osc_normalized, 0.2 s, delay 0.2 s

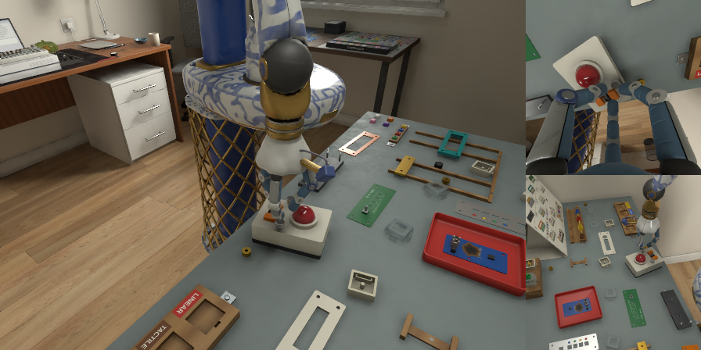R 366 -240 101, -1 0 -100, -48 -88 0, 21, tips 0 -19 147, 16 8 146, -16 9 146. Base. Camera 709 -555 480, -65 52 -56, 63 78 -2

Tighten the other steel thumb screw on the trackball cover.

[-0.020, 0.035, 0.001, -0.002, -0.006, 0.596, 0.68, 0.000, 0.000, 0.000, 0.000, 0.000, 0.000, 0.000, 0.000, 0.000, 0.000, 0.000, 0.000]
